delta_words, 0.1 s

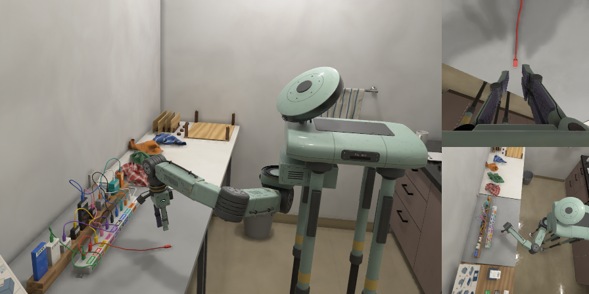R -182 808 1494, 13 99 6, -41 0 91, 25. Base. Camera 1734, 1 31 95, 100 -4 0

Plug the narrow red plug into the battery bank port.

R left 1 down 3
